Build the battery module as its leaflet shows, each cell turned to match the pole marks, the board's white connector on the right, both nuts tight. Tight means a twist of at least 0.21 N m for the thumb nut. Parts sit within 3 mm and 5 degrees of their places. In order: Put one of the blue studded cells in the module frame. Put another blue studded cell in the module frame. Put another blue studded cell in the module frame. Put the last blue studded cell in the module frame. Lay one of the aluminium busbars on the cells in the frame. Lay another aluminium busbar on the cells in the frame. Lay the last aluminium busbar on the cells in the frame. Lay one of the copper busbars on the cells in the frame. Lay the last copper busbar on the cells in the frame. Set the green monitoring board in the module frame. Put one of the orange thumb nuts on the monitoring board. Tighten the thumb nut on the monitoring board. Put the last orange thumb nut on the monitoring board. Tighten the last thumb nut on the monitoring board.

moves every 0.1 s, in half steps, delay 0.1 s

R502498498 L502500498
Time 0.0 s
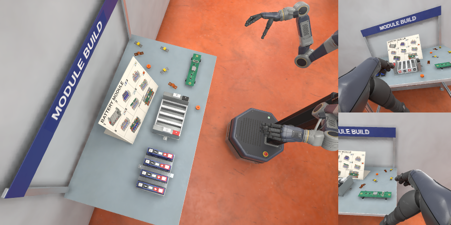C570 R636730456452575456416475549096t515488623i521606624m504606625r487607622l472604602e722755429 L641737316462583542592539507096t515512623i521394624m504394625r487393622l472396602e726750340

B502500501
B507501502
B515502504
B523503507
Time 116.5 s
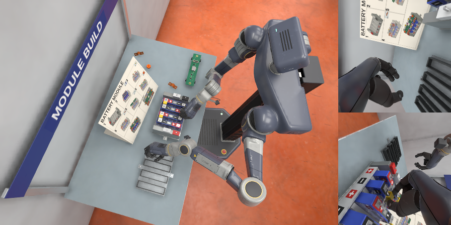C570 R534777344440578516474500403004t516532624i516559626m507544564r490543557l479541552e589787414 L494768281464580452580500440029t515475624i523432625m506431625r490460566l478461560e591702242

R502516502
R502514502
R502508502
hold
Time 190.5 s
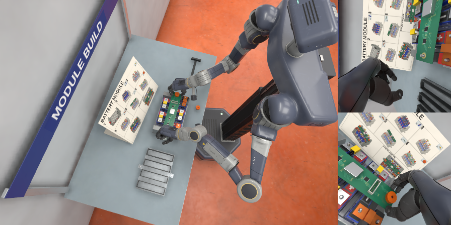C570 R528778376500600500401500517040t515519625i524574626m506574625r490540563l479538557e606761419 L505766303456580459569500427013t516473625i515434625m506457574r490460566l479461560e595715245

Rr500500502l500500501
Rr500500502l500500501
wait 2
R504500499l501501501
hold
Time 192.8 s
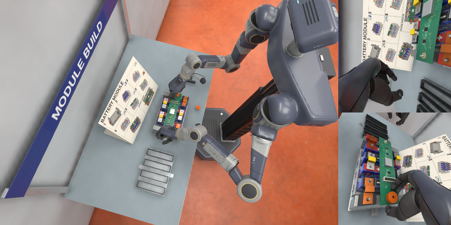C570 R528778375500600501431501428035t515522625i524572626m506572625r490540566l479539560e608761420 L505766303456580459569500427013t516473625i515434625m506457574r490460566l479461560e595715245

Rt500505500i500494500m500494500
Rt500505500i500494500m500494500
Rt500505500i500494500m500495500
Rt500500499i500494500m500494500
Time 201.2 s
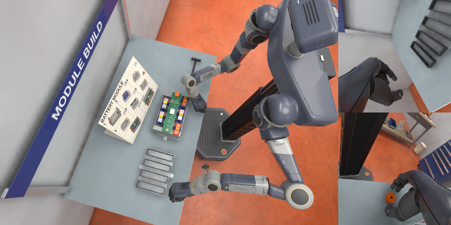C570 R564806366500600500571500429042t515518625i524575625m506575625r490540566l478539560e607761420 L524763232483580443596500472013t516473625i515434625m506457574r490460566l479461560e631698241

hold
hold
hold
Rt500506500i500495500m500495500
hold
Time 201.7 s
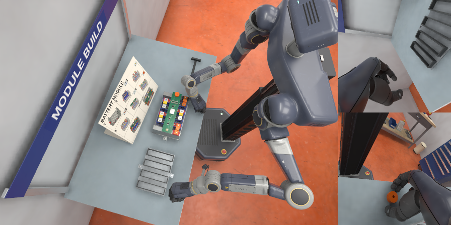C570 R564807366500600500571500429042t515518625i524575625m506575625r490540566l478539560e608761420 L524763232483580443596500472013t516473625i515434625m506457574r490460566l479461560e631698241

Rt500505500i500495500m500495500
Rt500505500i500495500m500495500
Ri500495500m500495500
Rt500505500i500495500m500495500
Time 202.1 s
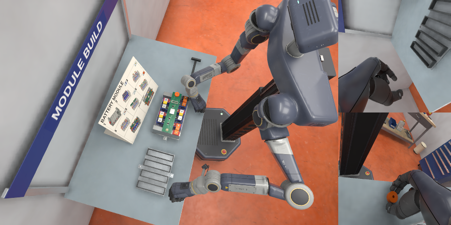C570 R564807366500600500571500429027t515525625i524568625m506568625r490540566l478539560e608761420 L524763232483580443596500472013t516473625i515434625m506457574r490460566l479461560e631698241

Rt500505500i500495500m500495500
Rt499500500i500495500m500495500
Rt500505499i499498500m500498499
Rt501512496i499496498m500496497r500500498l500500498
Rt502519494i499494497m500494496r500500497l501500497
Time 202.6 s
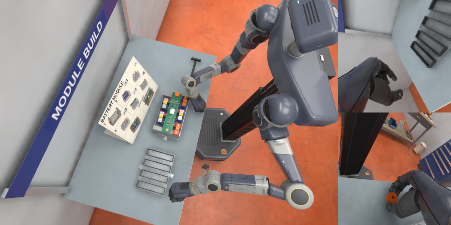C570 R564807366500600500571500429022t515526625i524563626m506563626r490540566l478539560e608761420 L524763232483580443596500472013t516473625i515434625m506457574r490460566l479461560e631698241

Ri499493497m500493497
Ri499491497m500492497r500500497l501501497
Rr500500497
Rr500500497l500500498
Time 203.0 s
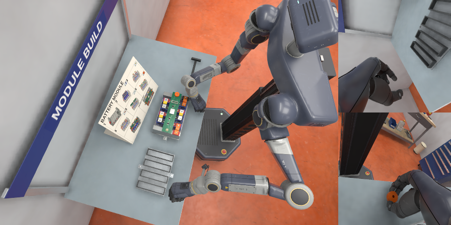C570 R564807366500600500571500429019t516530624i524565625m506564625r490540562l479540556e608761420 L524763232483580443596500472013t516473625i515434625m506457574r490460566l479461560e631698241

Ri498491498r500500497l500500498
hold
R502494500r500501498l500501498
R502488500
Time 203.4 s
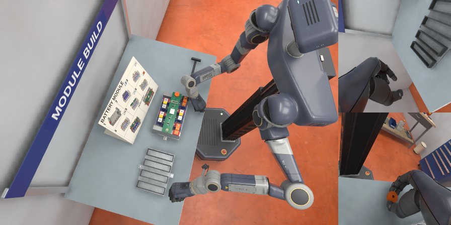C570 R564807366500600500571500429019t516530624i524565625m506564625r491540559l479540554e607761420 L524763232483580443596500472013t516473625i515434625m506457574r490460566l479461560e631698241

R498472498
R491450492500502500500r499501498l500501498e473498506
R480430485500504500500
R468416472500506500500
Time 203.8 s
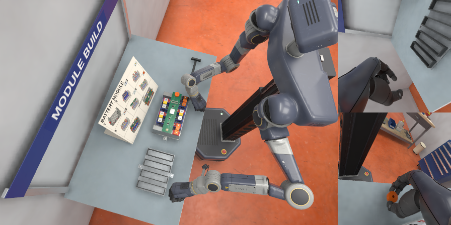C570 R563799364500600500570500429019t516530624i524565625m506564625r490541557l478541552e602761421 L524763232483580443596500472013t516473625i515434625m506457574r490460566l479461560e631698241

R456414460500508500500r500502499
R443422450500512500500
R433436440498514498500
R426448433498516500500
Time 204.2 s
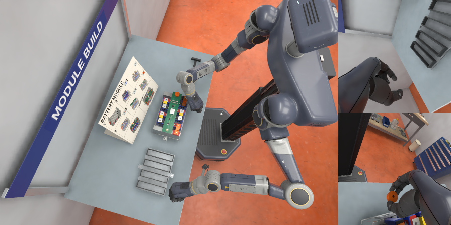C570 R551781355500600500565500424019t516530624i524565625m506564625r490543555l478542551e583755417 L524763232483580443596500472013t516473625i515434625m506457574r490460566l479461560e631698241

R420460430498516502500
R419472426498516500500
R415482425500518500500
R413488425500518502500
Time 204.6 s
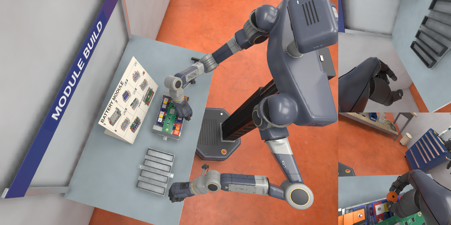C570 R533773338501600500555499416019t516530624i524565625m506564625r490543555l478542551e565743407 L524763232483580443596500472013t516473625i515434625m506457574r490460566l479461560e631698241

R420496430497518504500
R433502440497514504500
R452506460500510502500
R471510477500506502500
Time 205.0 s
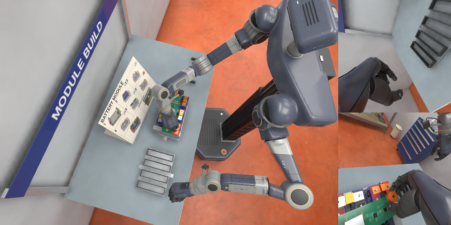C570 R518772324501600500546500411019t516530624i524565625m506564625r490543555l478542551e558733397 L524763232483580443596500472013t516473625i515434625m506457574r490460566l479461560e631698241

R487510492
R496504499498502502500
hold
R501500504500500502500
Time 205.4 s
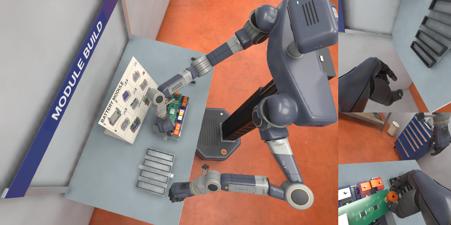C570 R514774321501600500543499410019t516530624i524565625m506564625r490543555l478542551e556728393 L524763232483580443596500472013t516473625i515434625m506457574r490460566l479461560e631698241

hold
R502500502
R502502502500500502500
R502504502
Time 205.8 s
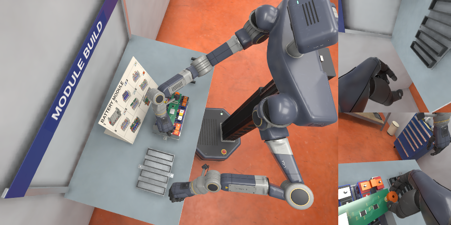C570 R513774321500600500543500410019t516530624i524565625m506564625r490543555l478542551e556729394 L524763232483580443596500472013t516473625i515434625m506457574r490460566l479461560e631698241

R501506504
R502506502502506500500
R502506502502512500500
R504508503500522500500
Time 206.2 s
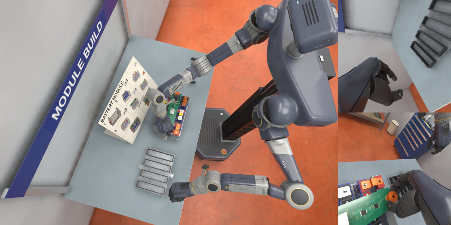C570 R513775321500600500541500409019t516530624i524565625m506564625r490543555l478542551e556729394 L524763232483580443596500472013t516473625i515434625m506457574r490460566l479461560e631698241

R504508503500536502500
R503510505500554500500
R501506504500574500500
R502504502500590500500
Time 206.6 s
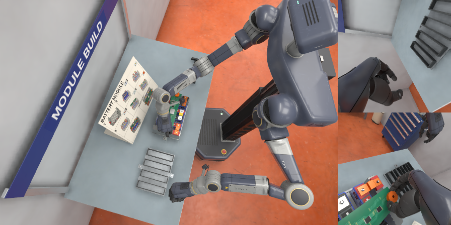C570 R513777321500600501515501401019t516530624i524565625m506564625r490543555l478542551e561737398 L524763232483580443596500472013t516473625i515434625m506457574r490460566l479461560e631698241

R502504502500596502500
R502504502500600502500
R502504502502600500500
R500502502502596500500
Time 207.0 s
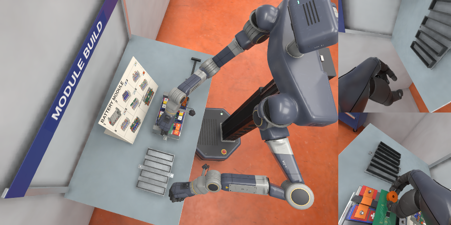C570 R513778321500600500439500421019t516530624i524564625m507564625r490543555l478542551e574749401 L524763232483580443596500472013t516473625i515434625m506457574r490460566l479461560e631698241

R499502504502584500500t500516496i499490497m499493498
R499502504502562500500
R499502504502532500500
hold
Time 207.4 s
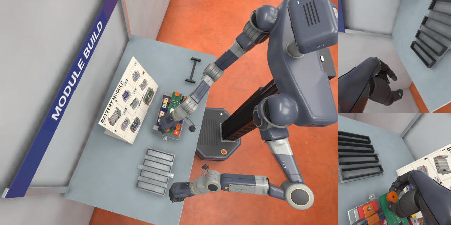C570 R513777321500600500408500462019t515529624i524563625m506563625r490543555l478542551e576748396 L524763232483580443596500472013t516473625i515434625m506457574r490460566l479461560e631698241

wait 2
Rt501511497i499496499m500497499
Rt500502500i500499500m500499500
Rt500499500i500501500m500501500
Rt500498500i500502500m500503500
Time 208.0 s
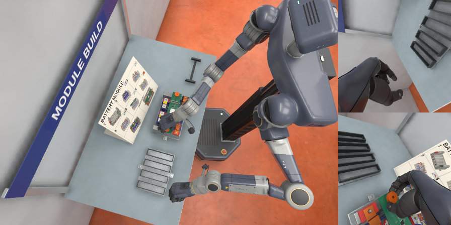C570 R513777321500600500406500466022t515527625i524564625m506563625r490543555l478542551e576748396 L524763232483580443596500472013t516473625i515434625m506457574r490460566l479461560e631698241

R501502504500500500500t500497500i500504500m500504500
Rt500495500i500506500m500507500r500499501l500499501
Rt500494500i500507500m500507500r500499502
Rr500499505l501498505
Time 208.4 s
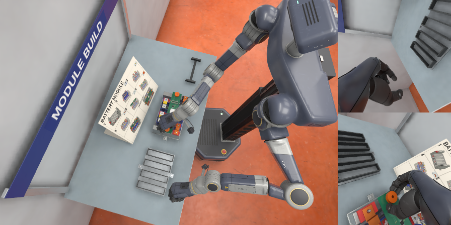C570 R513778321500600500406500466033t515522625i524570625m506570625r490542556l478541551e577748396 L524763232483580443596500472013t516473625i515434625m506457574r490460566l479461560e631698241

Rt500498500i499503500r500499504l501499504
Rr500498506l501498504
Rr500499505l501498503
Rr500499505
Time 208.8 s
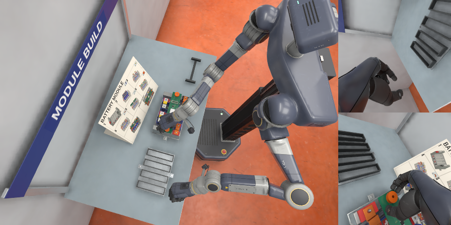C570 R513778321500600501406500466038t514520625i523573625m506573625r490540563l479538557e577748396 L524763232483580443596500472013t516473625i515434625m506457574r490460566l479461560e631698241

Rr500500502l500500502
Rr500500501
hold
R499498496500498500500l500501501
R492498476500492500500
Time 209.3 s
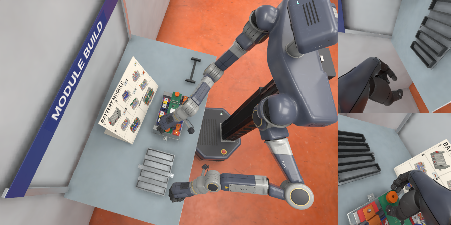C570 R513778321500600501406500465038t514520625i523573625m506573625r490540566l479538559e577748396 L524763232483580443596500472013t516473625i515434625m506457574r490460566l479461560e631698241

R483496465500486500500
R473496469500484500500
R466498482500484502500t501504499
R464498500500484502500t500509499
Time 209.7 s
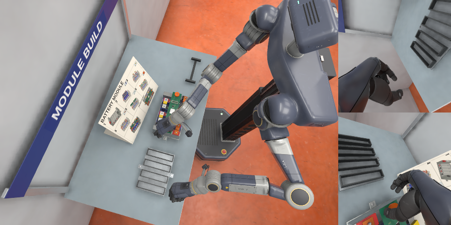C570 R508778314500600501411501455044t518514625i523573625m506573625r490540566l479539560e572743391 L524763232483580443596500472013t516473625i515434625m506457574r490460566l479461560e631698241

R469498517500484500500t497510498
R483498532498484500500t493508499
R504500539500482500500t491502499
R528502537500482500500t492497500
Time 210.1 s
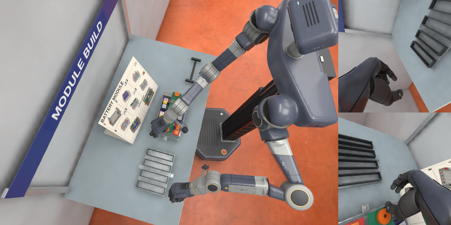C570 R503777316500600500416501446030t518528623i523573625m506573625r490540566l479539560e570743393 L524764232483580443596500472013t516473625i515434625m506457574r490460566l479461560e631698241

R542502525500484500500t494494501
R547504510500484500500t498490502
R540502490500482500500t502490502
R527500474500482500500t504492501
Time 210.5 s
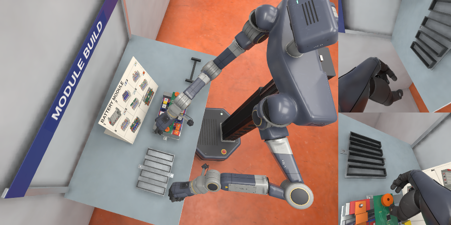C570 R511778320500600500424500435035t508523623i523573625m506573625r490540566l479539560e574748399 L524763233483580443596500472013t516473625i515434625m506457574r490460566l479461560e631698241

R508498465500484500500t505496501
R490500464500484500500t505500501
R476500472500484500500t504503500 L500498502
R468498487500484500500t502508500
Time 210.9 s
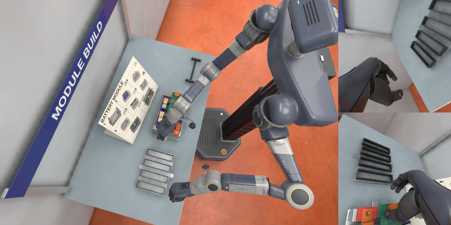C570 R511778313500600501433501426047t516511625i523573625m506573625r490540566l479539560e572745396 L524763232483580443596500472013t516473625i515434625m506457574r490460566l479461560e631698241

R467498505498484500500t498511499
R476498524498484502500t493509499
R492500539500484502500t491505499
R513502547500484500500t491499500
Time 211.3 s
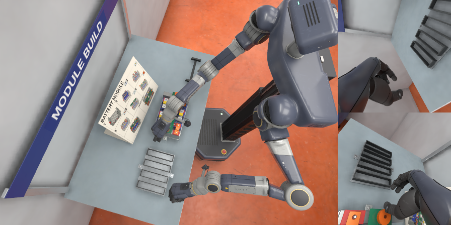C570 R506777314499600500443500418029t518529623i523573625m506573625r490540566l479539560e568742396 L524763232483580443596500472013t516473625i515434625m506457574r490460566l479461560e631698241

R529502543500484498500t493494501
R542504527502484498500t496489502
R543504507502484500500t500487502
R537502486500484500500t504490501
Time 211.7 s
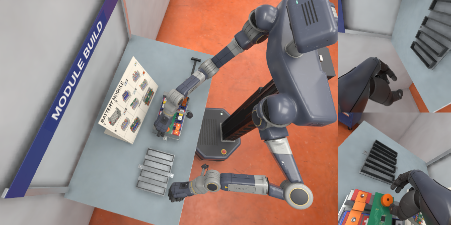C570 R511777319499600501452500412034t508524624i523573625m506573625r490540566l479539560e570745400 L523763233483580443596500472013t516473625i515434625m506457574r490460566l479461560e631698241

R523500469500484500500t506495501
R502500462500484500500t505500500
R488500464500484500500t504504500
R476498476498484500500t501508499
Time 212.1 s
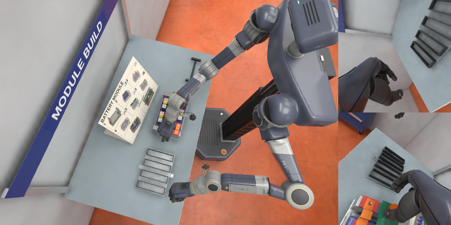C570 R514778311500600501465501406046t519511625i523573625m506573625r490540566l479539560e568742396 L524763232483580443596500472013t516473625i515434625m506457574r490460566l479461560e631698241

R471498493498484500500t497511499
R471498514500484502500t493509499
R480498533500484502500t491504500
R496500548500484500500t492499500
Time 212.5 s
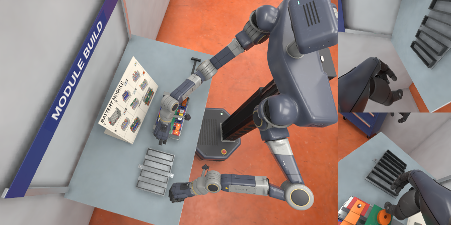C570 R509777311499600501475501403031t519527623i523573625m506573625r490540566l479539560e564738394 L524763232483580443596500472013t516473625i515434625m506457574r490460566l479461560e631698241

R512502549500482500500t494494501
R528502539500482498500t498489502
R539502523500484498500t501488502
R541502499500484500500t505490502
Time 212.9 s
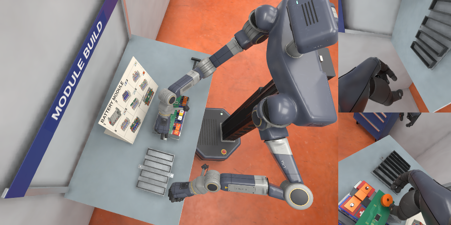C570 R513777319499600500489500401037t508521624i523573625m506573625r490540566l479539560e565741399 L523763233483580443596500472013t516473625i515434625m506457574r490460566l479461560e631698241

R534500479500484500500t506495501
R518498464500484500500t505498500
R502498462500484500500t504502500
R489498468500484500500t502507499
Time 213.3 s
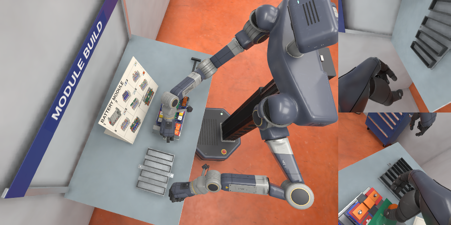C570 R517778312500600501502501400048t519510625i523573625m506573625r490540566l479539560e564738395 L524763232483580443596500472013t516473625i515434625m506457574r490460566l479461560e631698241

R477498482498484500500t497511499
R469498501498484502500t493509499
R470498523500484502500t491505500
R481500541500484500500t491500500
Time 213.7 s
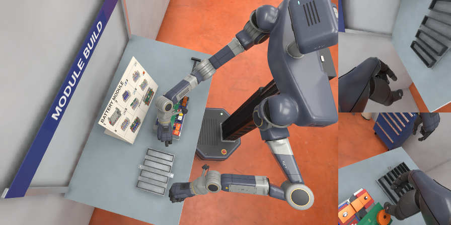C570 R513777310499600500512500401032t520525623i523573625m506573625r490540566l479539560e561733391 L524763232483580443596500472013t516473625i515434625m506457574r490460566l479461560e631698241

R496500550500484500500t493495501
R514502549500484500500t496490502
R524502538500486500500t501487502
R520504524t505488502
